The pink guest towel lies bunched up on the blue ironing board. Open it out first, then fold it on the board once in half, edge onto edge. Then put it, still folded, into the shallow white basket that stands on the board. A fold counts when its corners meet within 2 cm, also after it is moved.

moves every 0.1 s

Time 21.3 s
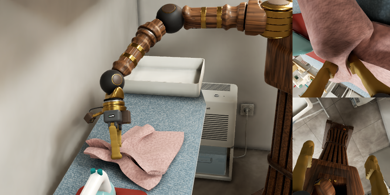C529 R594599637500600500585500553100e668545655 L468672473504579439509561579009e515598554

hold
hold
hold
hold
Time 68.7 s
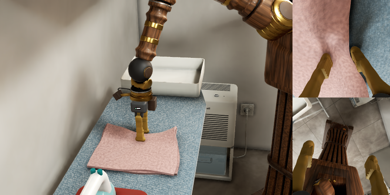C529 R595599637500600500585500553100e669546655 L486677508497600491521509597038e522559535

L499501490498500500490
L499501490498500500490
L499500489498500500490
L499500489498500501490
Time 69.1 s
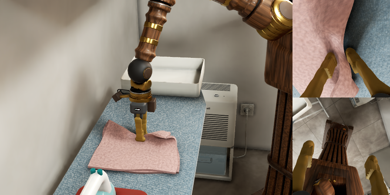C529 R595599637500600500585500553100e669546655 L485677506497599489522511597020e521560535

L499500491499500501490
hold
hold
L501500498500500500495
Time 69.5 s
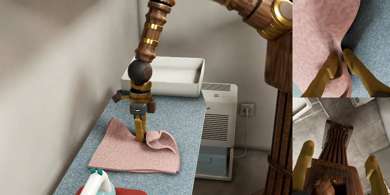C529 R595599637500600500585500553100e669546655 L485677504496599488522513597009e521560534

L501500498500500500495
hold
hold
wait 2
L503494506
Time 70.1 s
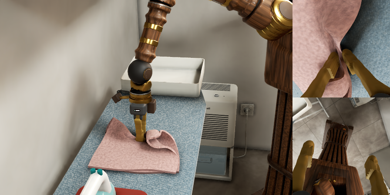C529 R595599637500600500585500553100e669546655 L485677504496599487522513597006e521561535

L506488515
L508483524499500500500
L510482530498500500500
L512482535497500500500
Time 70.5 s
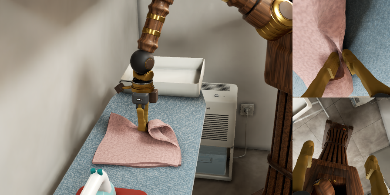C529 R595599637500600500585500553100e669546655 L487672513497599486522514597006e524556541

L513483540497500500500
L513483542497500501500
L513482543497500501500
R501499498 L513482543
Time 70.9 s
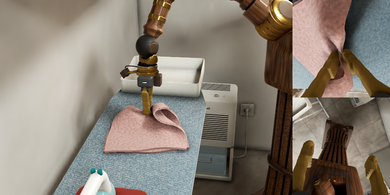C529 R595599637500600500585500553100e669546655 L491667528496598482522519596006e531551557

L513482544e529503557
L513483544
L513483542
L511485538
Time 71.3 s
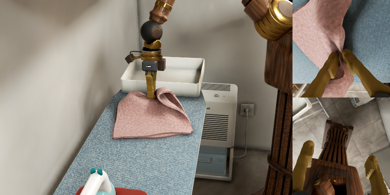C529 R595599637500600500585500553100e669546655 L494661544496598482522519596006e541548571

L510487531
L506491519
hold
hold
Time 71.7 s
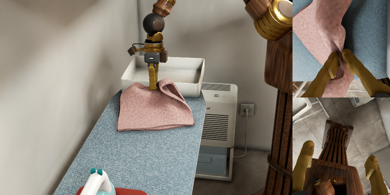C529 R595599637500600500585500553100e669546655 L496658551496598482522519596006e547547578

hold
L501499498
L501499498
hold
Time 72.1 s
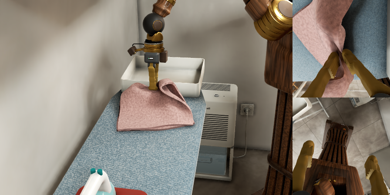C529 R595599637500600500585500553100e669546655 L496658551496598482522519596006e547547578

hold
hold
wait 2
L501493509499502500500
L502487521499504500500
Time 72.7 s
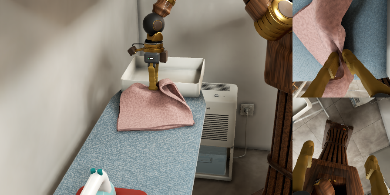C529 R595599637500600500585500553100e669546655 L496658551496598482522519596006e547547578

L503481534498507501500
L504480542499508501500
L506483548499509501500
L508487552500508500500e527516531
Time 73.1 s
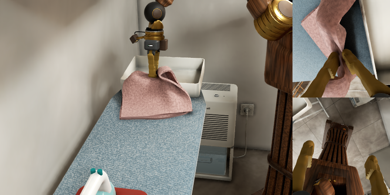C529 R595599637500600500585500553100e669546655 L496652563494598480529520593006e557546586

L510492554501507500500e524520530
L512496555502506499500e520522528
L513502553503505499500
L513506551503503499500
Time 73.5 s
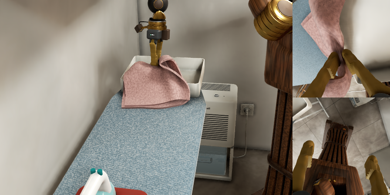C529 R595599637500600500585500553100e669546655 L500650585493598482538519591006e566550594

L514512549503502499500
L514514548504501498500
L515517545504500498500e495524514
L515519542505499498500e491523511
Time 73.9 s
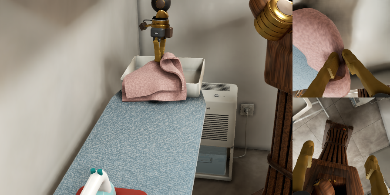C529 R595599637500600500585500553100e669546655 L504655603494599485539516591006e570555599

L514521537506499498500
L513522534506498498500
L513523531507498497500
L512524527506498497500
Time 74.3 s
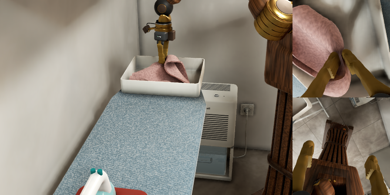C529 R595599637500600500585500553100e669546655 L508663616497600491538510592006e568559601

L511523521506497498500
L509522516505497498500
L508521512505497498500
L506519509505498498500
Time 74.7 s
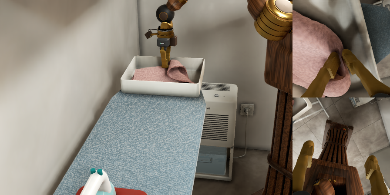C529 R595599637500600500585500553100e669546655 L510671623499600497535503594006e566564603

L504513505
hold
hold
L502500499
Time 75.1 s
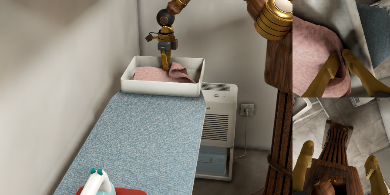C529 R595599637500600500585500553100e669546655 L511674625500600499534500594006e564565603

hold
hold
hold
L501498498501499500500
L500492497502499500500
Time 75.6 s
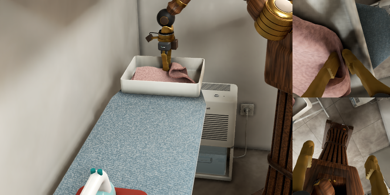C529 R595599637500600500585500553100e669546655 L511674625500600500534500594006e564565603

L500484495503500499500
L499477494504500499500
L499474492504500498500e496494495
L499473490505500498500e495493494
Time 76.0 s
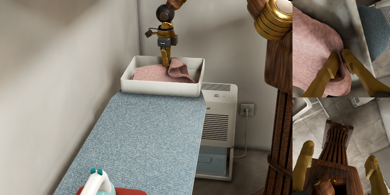C529 R595599637500600500585500553100e669546655 L511668623501600503533496594006e564559599

L498474488505500498500
L498476488505500498500
L498479489504500498500
L500486492503500499500
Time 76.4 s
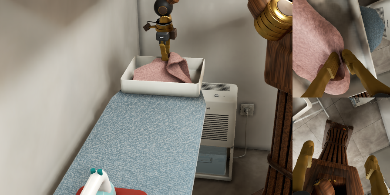C529 R595599637500600500585500553100e669546655 L510660620503600509533490594006e563552594

hold
L501497498
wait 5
L501500499
hold
hold
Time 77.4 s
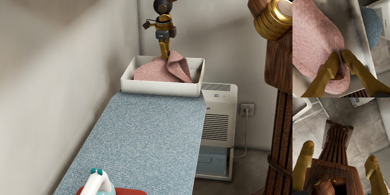C529 R595599637500600500585500553100e669546655 L510658619503599510533489594006e563550593

hold
L500498499502497506500
L500498499503493512500
L500497499504491517500
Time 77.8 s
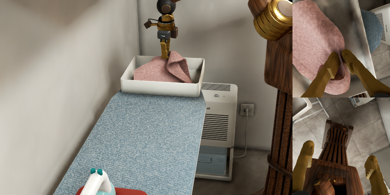C529 R594599637500600500585500553100e669546655 L510658620497599511531490595006e566549593

L500496498504490519500
L499496498504490520500
L499496497504490519500e517505510
L499497497504490519500e515508510
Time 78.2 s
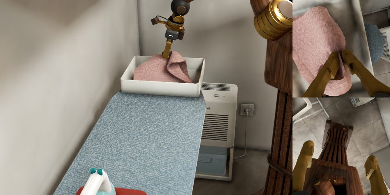C529 R595599637500600500585500553100e669546655 L510657620470595513521493598006e573546593

L499497496504489519500
L499498494503489519500
L498497494503489519500
L498498493503490519500e514519519
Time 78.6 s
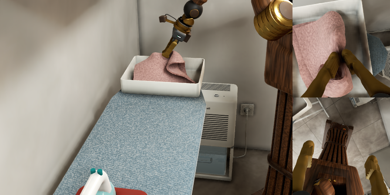C529 R595599637500600500585500553100e669546655 L509656620448585511510493599006e577544593

L499498493503491518500e509519518
L499499492502493513500e506518516
Le507518516
hold
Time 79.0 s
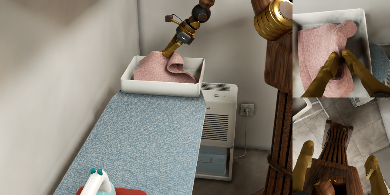C529 R595599637500600500585500553100e669546655 L509655619436576509504492600006e578545594

hold
hold
hold
hold
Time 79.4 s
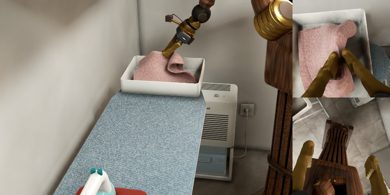C529 R595599637500600500585500553100e669546655 L509655619436576509504492600006e578545594

hold
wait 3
R501499498500485500500
R501499498500470500500
R501499498500459500500
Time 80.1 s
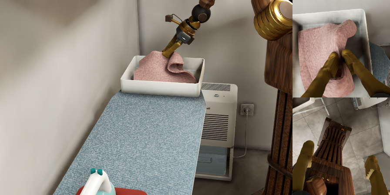C529 R595599637500600500571500570100e668547656 L509655619436576509504492600006e578545594

R501500499500456500500
R501500498500456500500
R501500498500456500500
R501499498500455500500
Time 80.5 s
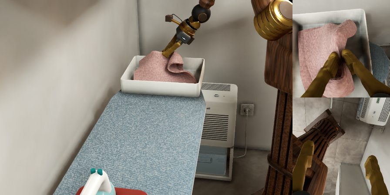C529 R595599637500600500525500597100e667552659 L509655619436576509504492600006e578545594

R501499499500458500500
R501499498500470500500
hold
hold
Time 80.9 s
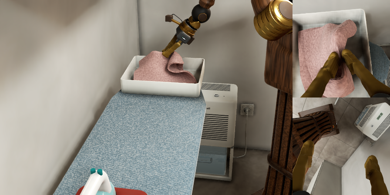C529 R595599637500600500493500600100e666555661 L509655619436576509504492600006e578545594

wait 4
R501499497
hold
R501499497
hold
hold
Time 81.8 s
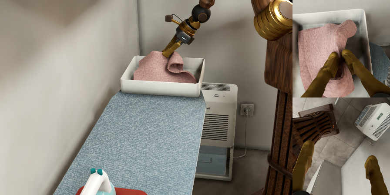C529 R595599637500600500493500600100e666555661 L509655619436576509504492600006e578545594

R501499498 L500501494500500500540
L500501494500500500540
L500501494500500500540
R501499498 L501501494500499500532
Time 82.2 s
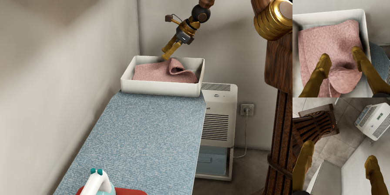C529 R595599636500600500493500600100e666555661 L509655619436576509504492600052e577545594

hold
hold
L500501494
hold
hold
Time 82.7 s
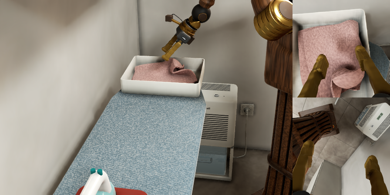C529 R595599636500600500493500600100e666555661 L509655619436577509504492600055e578545594

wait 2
Le492510507
L500501495e481507502
L500501495500500500500e473505497
L500500495500500500511e470505494
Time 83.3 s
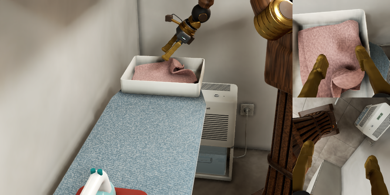C529 R595599636500600500493500600100e666554661 L509655619436577509504492600055e573544592

L503496493499501494500e474499489
L506489492498503487517e474492480
L507483493498504481500e464487466
L507480493498505479511e443491450
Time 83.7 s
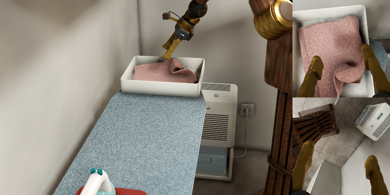C529 R595599637500600500493500600100e666555661 L510652618446584509505493600076e566538582

L506481492497505478500e424502437
L505483490496506477504e417515433
L502484488495506476500e425528442
L500485487494506477504
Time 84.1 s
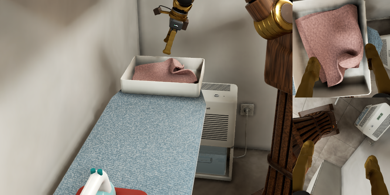C529 R595599636500600500493500600100e666555661 L511646616471595508509494599089e544537557

L498486486494507477500
L496487485494507478504
L494488483493506478500
L493488483493506478503
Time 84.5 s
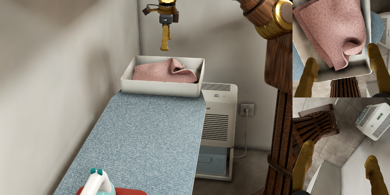C529 R595599636500600500493500600100e666555661 L510641611498600503516497599097e530547542

L493488484493506479500
L494488484493506480500
L496491487495504486500
L499494492497502492500
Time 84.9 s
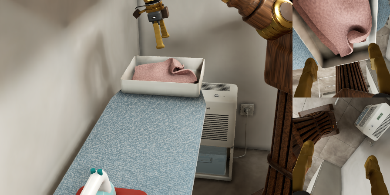C529 R595599636500600500493500600100e666555661 L508638607521598496522499598100e524555539

hold
hold
hold
L505508491496497504481
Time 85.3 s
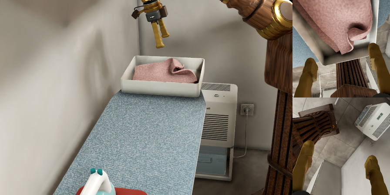C529 R595599636500600500493500600100e666555661 L508637606525597494523500597100e524556540

L511518485493494507460
L517527479489491510460e508494528
L520531476488490512460
L521534475487489513460
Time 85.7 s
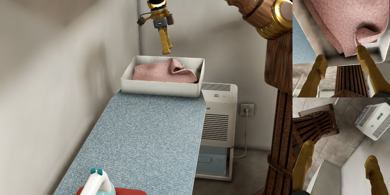C529 R595599636500600500493500600100e666554661 L512645601517597485513513598050e526553543

L521535474486489513460
L521534475486489513471
L519533476487490512485
L516531481491493509500e510512545
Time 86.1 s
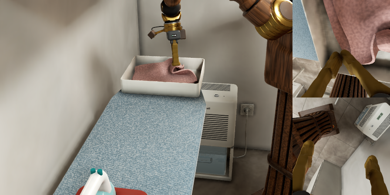C529 R595599636500600500493500600100e666554661 L519656594506596472499528596000e531550554

L511529486495496505500
L507527491
L504526493
L503525494
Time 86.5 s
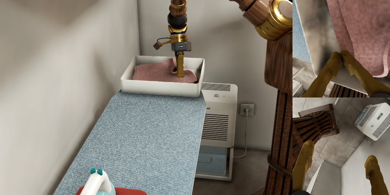C529 R595599636500600500493500600100e666555661 L523668590503594466493535594000e531553562

L503523495
L502515496
L502507497
hold
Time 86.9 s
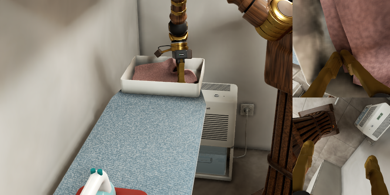C529 R595599637500600500493500600100e666555661 L523674589503594466493534594000e530557565

L501500498
hold
hold
L500501498
L500503498
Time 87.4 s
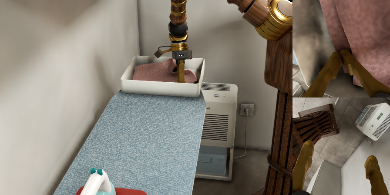C529 R595599636500600500493500600100e666555661 L523675589503594466493534594000e530557565

L501504499
L501505499
L501505499
L501505498
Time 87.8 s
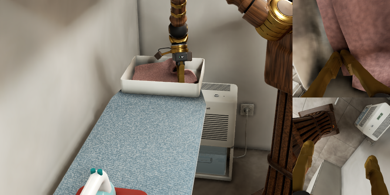C529 R595599637500600500493500600100e666555661 L523677589503594466493534594000e530559566

hold
R502500499 L501499498
hold
R501500499 L501499498
hold
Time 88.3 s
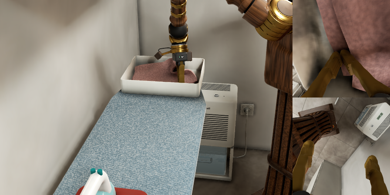C529 R595599637500600500493500600100e666555661 L523677589503594466493534594000e530559566

hold
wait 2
L500500493499503501500
L499500488499506501500
L499500484499508500500
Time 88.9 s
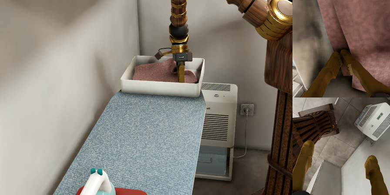C529 R595599637500600500493500600100e666555661 L523677587501594465495535594000e530558566

L499500483499509500500
L499500482498509500500
L499500483498509501500
L499500483498509501500
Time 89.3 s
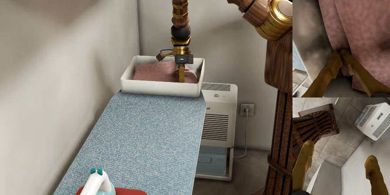C529 R595599637500600500493500600100e666555661 L523677583498593464504536593000e530557564

L499500484499508501500
L499500488499505500500
hold
hold
